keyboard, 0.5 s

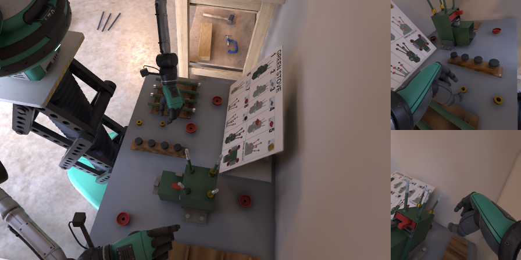R -53 653 88, 66 64 39, 69 -72 3, 20, tips 15 23 124, 15 71 125, 7 43 74, -10 40 66, -21 39 60. L -105 838 530, -32 92 -24, -58 1 82, 18, tips 15 -23 124, 15 -70 125, 7 -44 74, -10 -41 66, -21 -39 59. Base. Camera 883, 2 87 49, 100 -2 0

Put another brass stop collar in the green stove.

L> a5 f16 s2 e1
